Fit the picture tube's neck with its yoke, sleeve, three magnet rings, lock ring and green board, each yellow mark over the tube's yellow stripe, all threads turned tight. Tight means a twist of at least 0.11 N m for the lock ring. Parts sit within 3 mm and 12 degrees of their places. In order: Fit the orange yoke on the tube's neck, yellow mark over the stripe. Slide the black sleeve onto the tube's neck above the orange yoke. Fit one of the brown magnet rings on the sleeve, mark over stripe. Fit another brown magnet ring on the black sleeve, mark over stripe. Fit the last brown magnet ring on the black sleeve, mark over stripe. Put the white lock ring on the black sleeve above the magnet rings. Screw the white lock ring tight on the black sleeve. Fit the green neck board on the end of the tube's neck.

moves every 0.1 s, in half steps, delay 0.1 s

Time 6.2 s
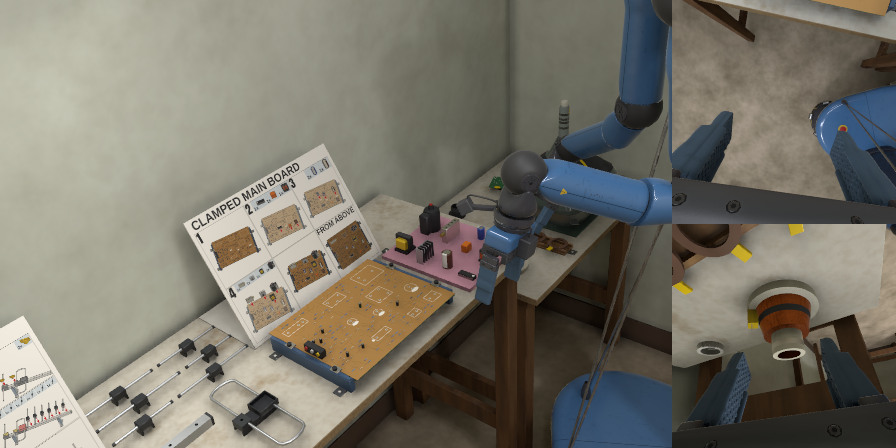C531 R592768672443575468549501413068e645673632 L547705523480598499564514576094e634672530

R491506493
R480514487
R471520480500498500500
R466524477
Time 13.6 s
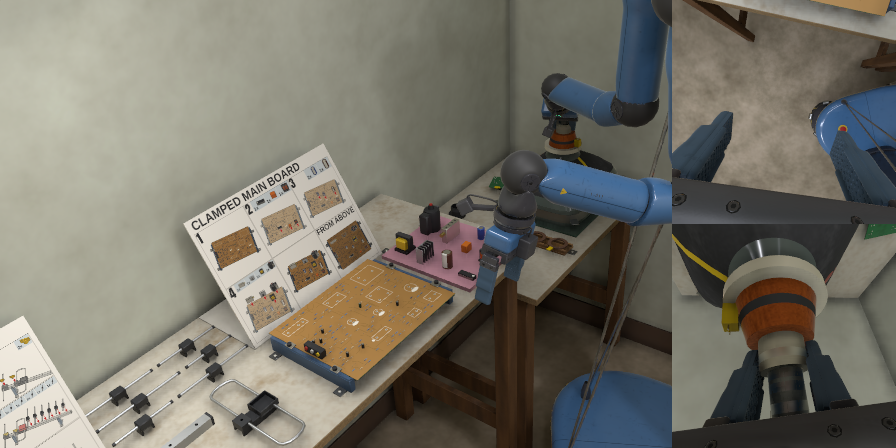C531 R637735745528575560409500542041e644673636 L547705523480598499564514576094e634672530

R500510498
hold
hold
hold
R500504498500500500522
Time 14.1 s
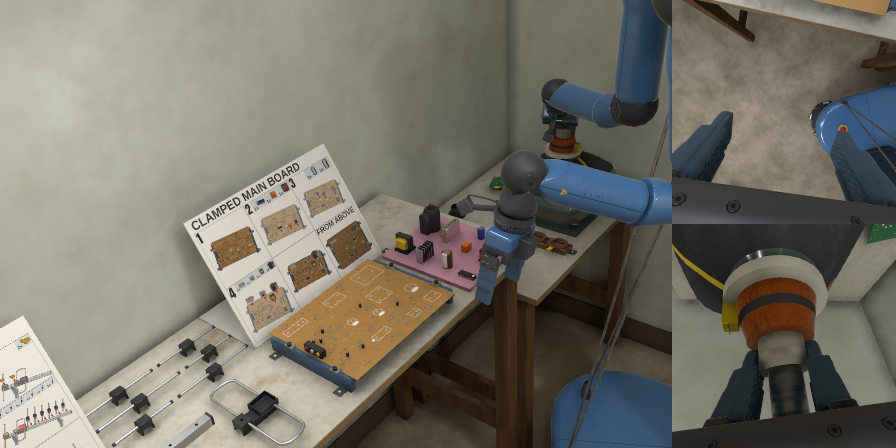C531 R637736745528575560409499542041e644673636 L547705523480598499564514576094e634672530

hold
hold
hold
hold
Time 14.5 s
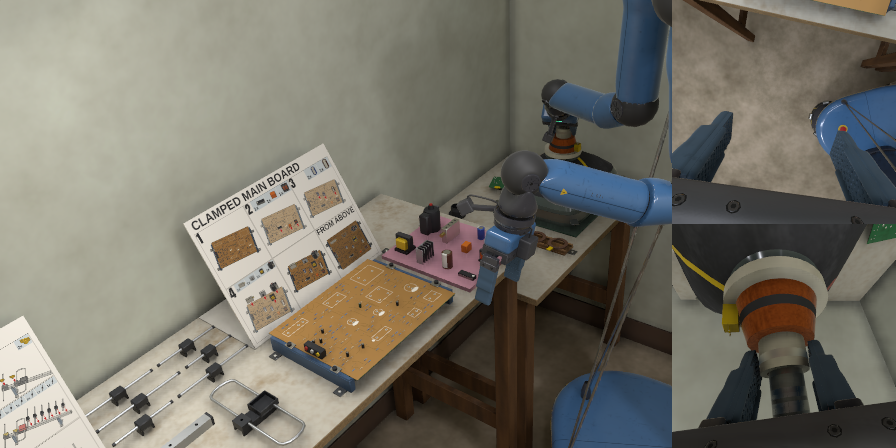C531 R637737745528575560409499542053e644673636 L547705523480598499564514576094e634672530

hold
hold
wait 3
R500498502
hold
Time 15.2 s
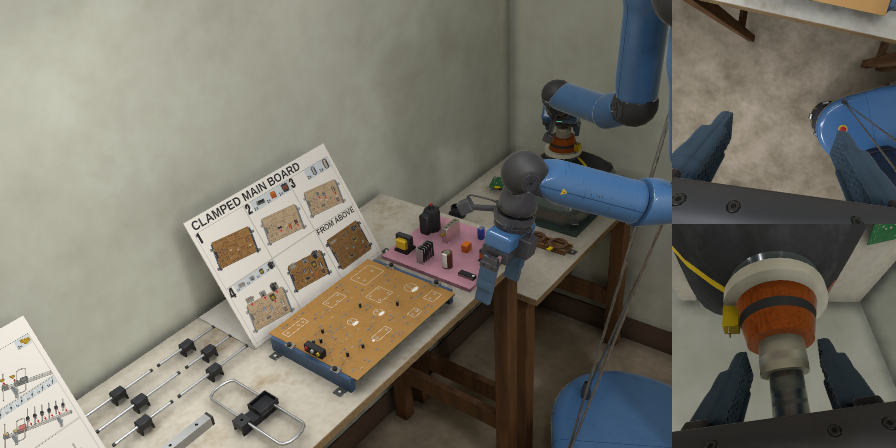C531 R637737745528575560409499542063e644673636 L547705523480598499564514576094e634672530

hold
hold
R494482487
R484466472
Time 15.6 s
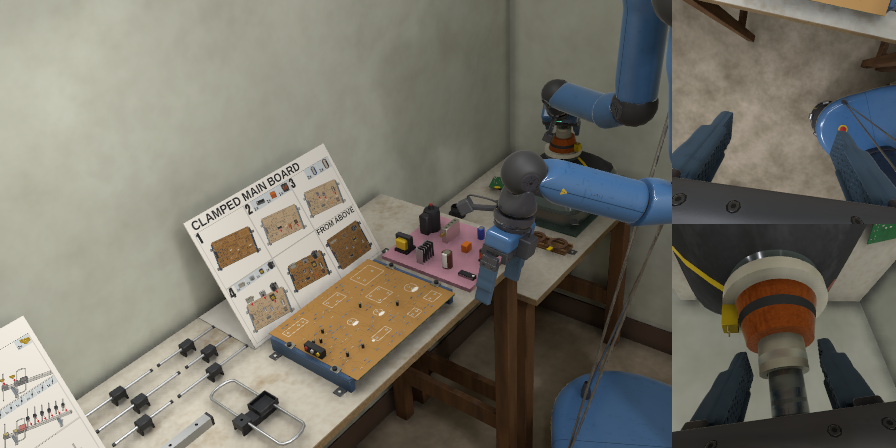C531 R637736745528575560409499542063e644673636 L547705523480598499564514576094e634672530

R467456457500494500500
R446454450500488500500
R414470457500478500500
R387490473500468500500
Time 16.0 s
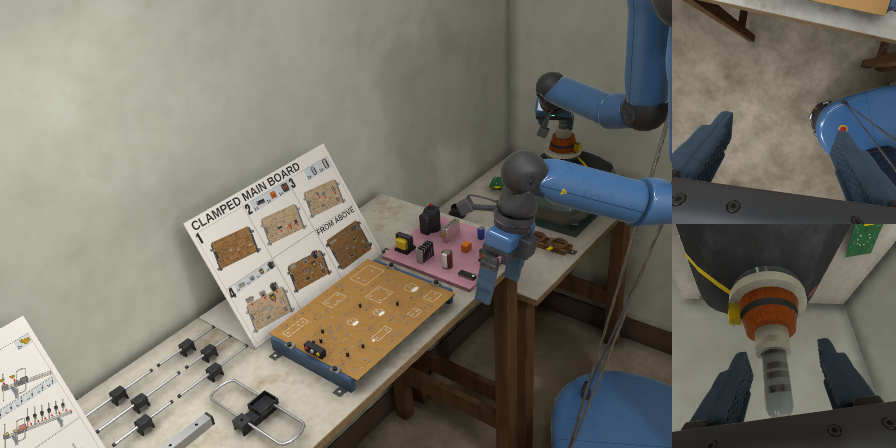C531 R624726735522575563406499533063e648673628 L547705523480598499564514576094e634672530

R370508486500456498500
R364520497502446500500
R365530501502438502500
R371534502502432502500
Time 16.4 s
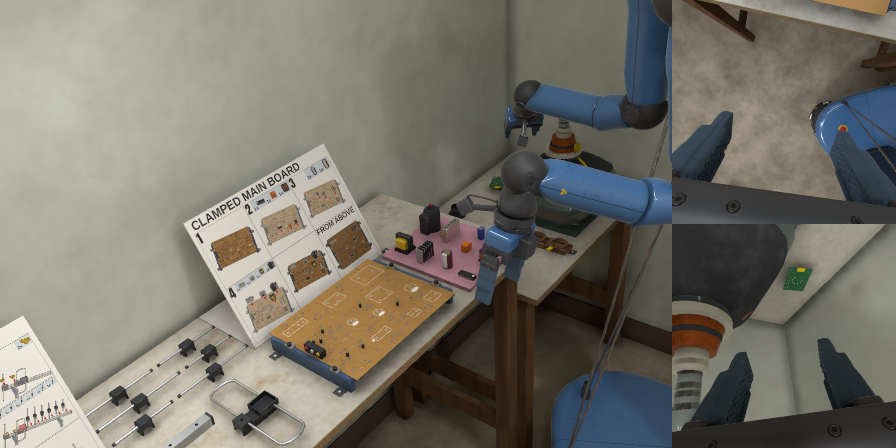C531 R595730733497574567400500496063e646673632 L546705523480598499564514576094e634672530

R381536500502428502500
R392536498502428502500
R405536499505432503500
R417532499505440503500
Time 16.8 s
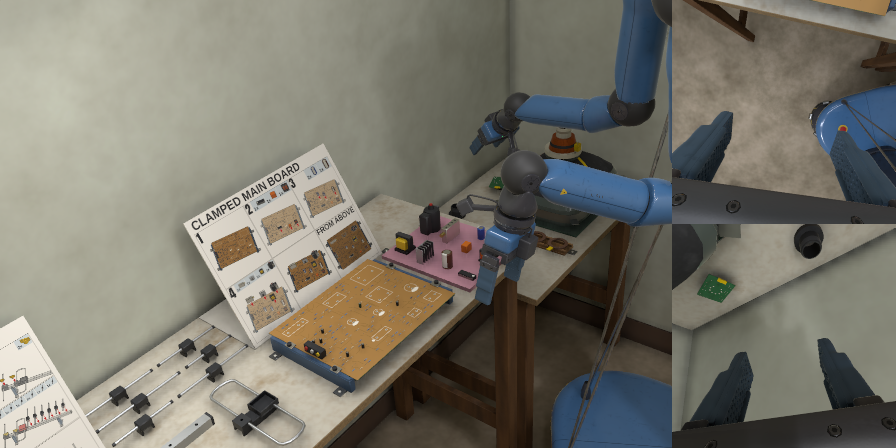C531 R571738732463573558416500446063e641673639 L547705523480598499564514576094e634672530

R441524499503454504500
R464514502503468504500
R482506501502484502500
hold
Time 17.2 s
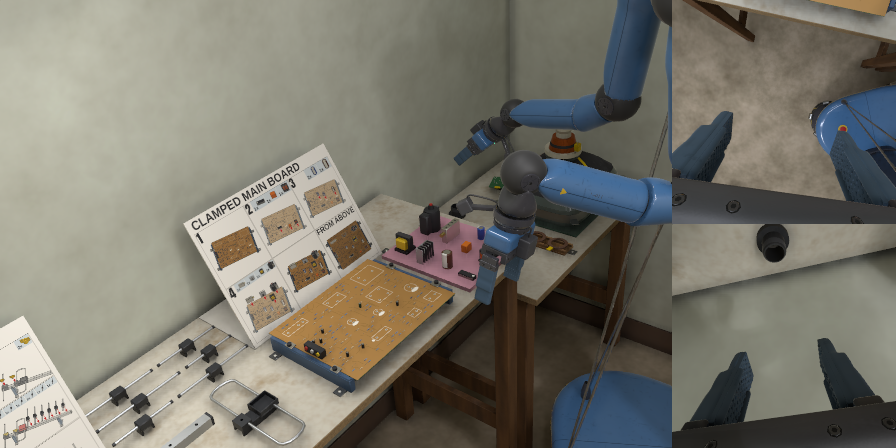C531 R562742733448571549432500427063e637672644 L546705523480598499564514576094e634672530

hold
hold
R500500500
hold
R500504500 L500502500
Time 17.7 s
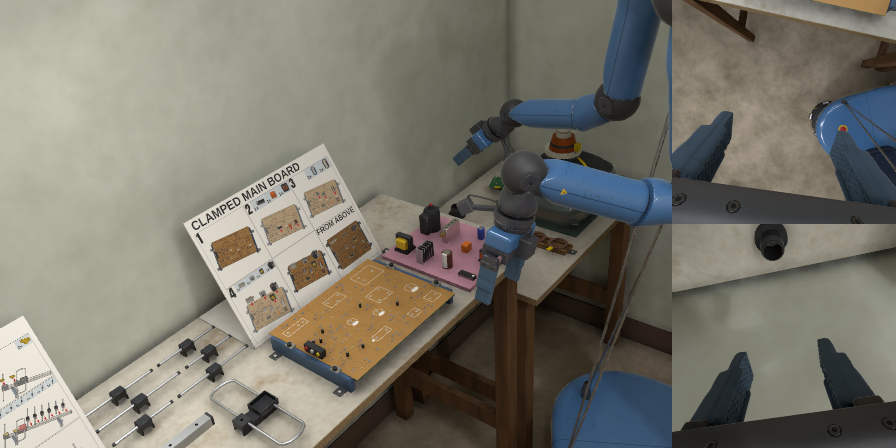C531 R562742732448571548432500427063e637672644 L547705523480598499564514576094e634672530

R500512500e500512500 L500512500e500512500
R500524500e500528500 L500526500e500528500
R500536500e500538500 L500538500e502538500
R500546500e498540502 L500546500e504540499
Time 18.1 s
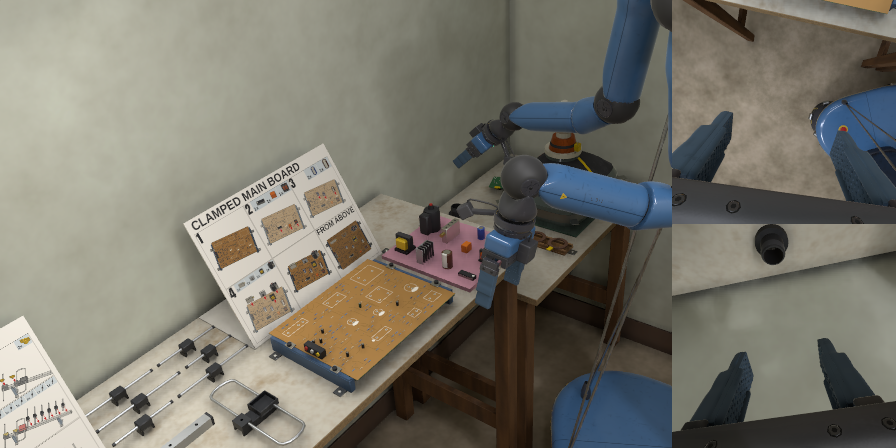C531 R562745732448571548432500427063e637675644 L547708523480598499564514576094e634675530

R500550500e499540504 L500550500e504540499
R500544500e498540502 L500544500e502540500
R500538500e500540500 L500538500e500540500
R500538500e500540500 L500536500e500540500
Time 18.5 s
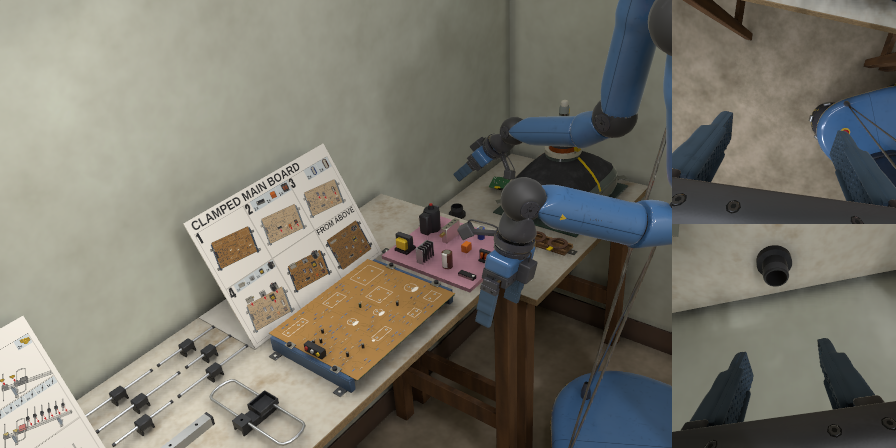C531 R562756732448571548432500427063e637686645 L546720523480598499564514576094e635686530

R500538500e500540500 L500538500e500540500
R500538500e500540500 L500538500e500540500
R500536500e500540500 L500538500e500540500
R500538500e500540500 L500538500e500540500
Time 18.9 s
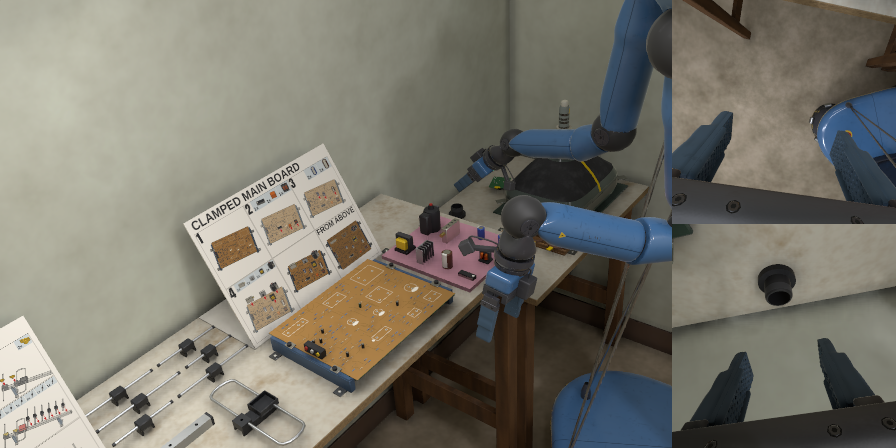C531 R562765732448571548432500427063e637695645 L546728523480598499564514576094e635695530

R500540500e500540500 L502540500e502540500
R502540500e500540500 L502540500e500540500
R500536500e502540500 L500534500e498540500
R500526500e504540497 L500526500e496540499
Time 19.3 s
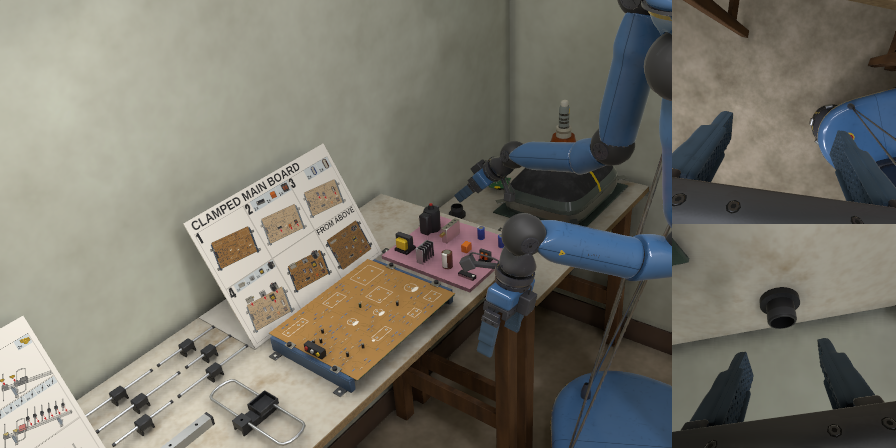C531 R562773732448571548432500427063e637702645 L547736523480598499564514576094e635702530

R500514500e504526497 L500514500e496526499
hold
hold
hold
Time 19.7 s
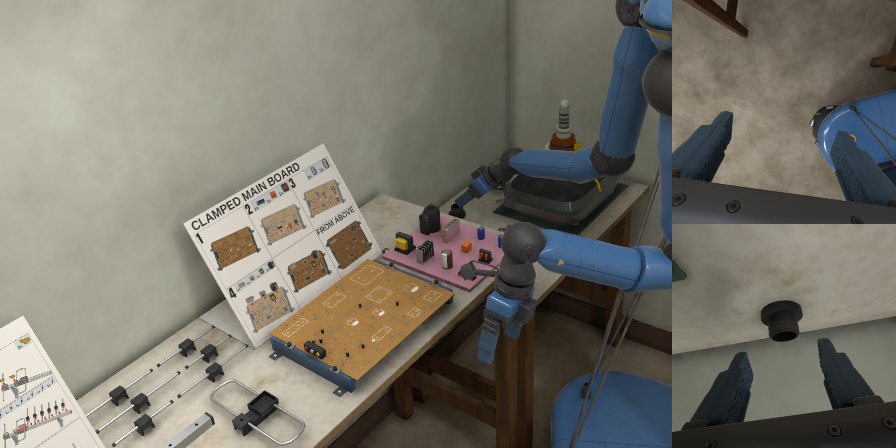C531 R562777732448571548432500427063e637707644 L546740523480598499564514576094e634707530

hold
R498502502
R491512507
R484524513
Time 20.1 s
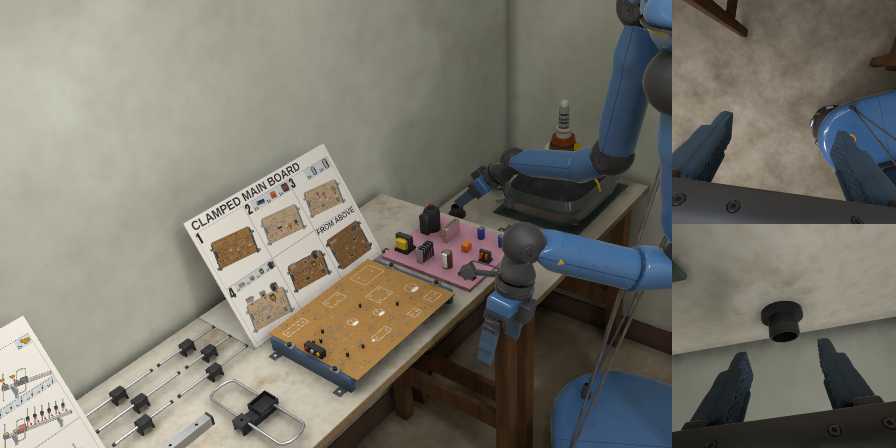C531 R561778733448571548432500427063e636707645 L547740523480598499564514576094e634707530

R475536520
R471542525
R477534522
R484524515
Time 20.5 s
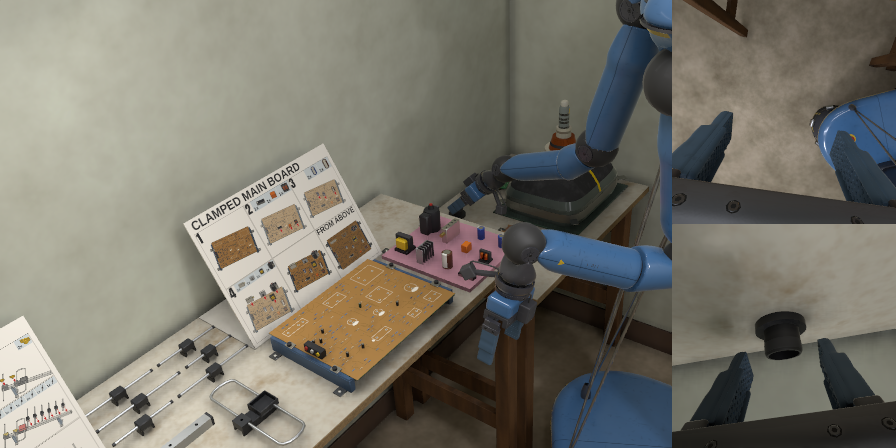C531 R556785737448571549432500427063e630705653 L547740523480598499564514576094e634707530

R491512507
R496504503500498500500
hold
hold
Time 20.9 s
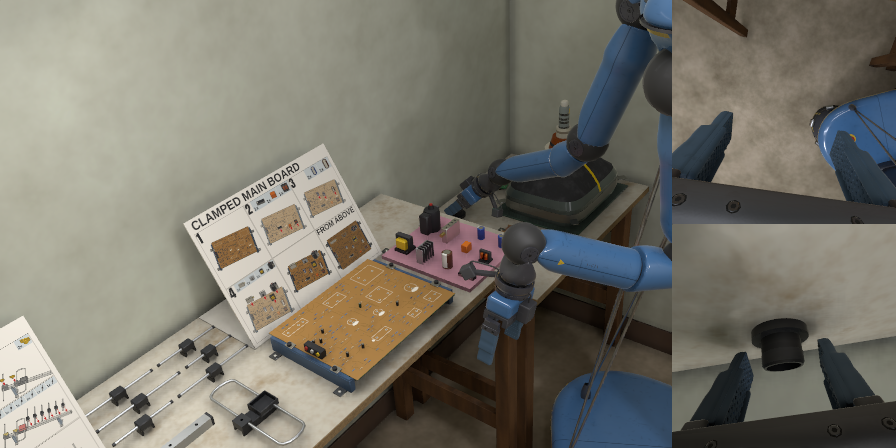C531 R554788739448571548432500426063e626703658 L547740523480598499564514576094e634707530

hold
R500500500500500500466
hold
hold
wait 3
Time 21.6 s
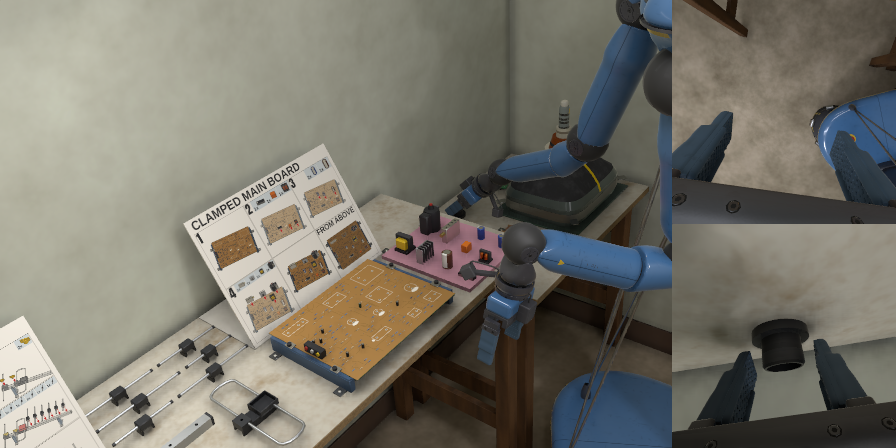C531 R554788739448571548432500426042e626703658 L547740523480598499564514576094e634707530

hold
hold
R500500500500500500491
hold
